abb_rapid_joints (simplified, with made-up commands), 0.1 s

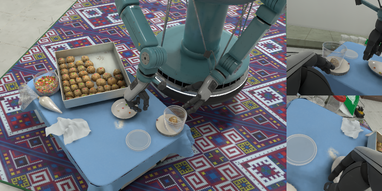R joints 28 13 -47 75 -9 -73 117, 420 -152 51, -10 30 -95, 39 -87 -31, 0, tips 16 35 124, 17 55 125, 6 44 73. L joints 12 0 -36 41 5 31 51, 318 -14 39, 12 -77 -63, -99 -16 0, 95, tips 15 8 124, 21 -102 125, 4 -102 126. Torso joints 25. Camera 1102 39 851, -67 -18 -72, -28 96 2
T_ROB_R: MoveAbsJ [27.6,13.1,-47.1,75.2,-8.6,-72.7,117.0], v10, fine, tool0;
T_ROB_R: g_MoveTo 0.0;
T_ROB_R: Set_thumb [15.9,34.8,123.8];
T_ROB_R: Set_index [16.6,55.3,124.6];
T_ROB_R: Set_middle [6.3,43.7,73.5];
T_ROB_L: MoveAbsJ [11.7,0.0,-36.1,40.9,5.5,31.0,51.1], v10, fine, tool0;
T_ROB_L: g_MoveTo 95.3;
T_ROB_L: Set_thumb [14.6,8.3,124.1];
T_ROB_L: Set_index [21.5,-102.1,125.4];
T_ROB_L: Set_middle [4.0,-101.8,125.5];
Set_torso [24.7];

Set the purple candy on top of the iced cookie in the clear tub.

T_ROB_R: MoveAbsJ [27.6,11.4,-42.9,73.7,-4.7,-73.4,119.4], v200, fine, tool0;
T_ROB_R: Set_thumb [16.2,42.2,121.5];
T_ROB_R: Set_index [17.5,49.7,122.4];
T_ROB_R: Set_middle [5.9,43.7,73.1];
T_ROB_L: MoveAbsJ [11.7,0.0,-36.1,40.8,5.5,31.0,51.1], v10, fine, tool0;
T_ROB_L: g_MoveTo 95.2;
T_ROB_L: Set_thumb [14.6,8.4,124.6];
T_ROB_L: Set_index [21.5,-102.2,125.7];
T_ROB_L: Set_middle [4.0,-101.2,125.4];
